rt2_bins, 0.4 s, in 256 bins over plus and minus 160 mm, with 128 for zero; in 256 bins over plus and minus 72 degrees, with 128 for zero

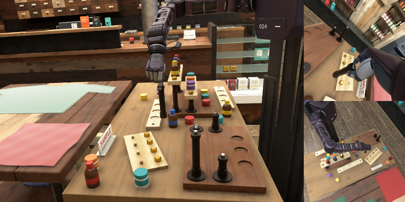R 578 -119 216, 0 1 -100, 68 74 1, 11, tips 14 23 104, 13 55 105, 6 38 52, -9 36 47, -18 35 43. Base. Camera 1058 610 477, -48 -81 -34, -84 54 -7

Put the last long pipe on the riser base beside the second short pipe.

0 103 142 131 128 128 157 255 128 128 128 128 128 128 128 128 128 128 128 128 128 128 128 128 128 128
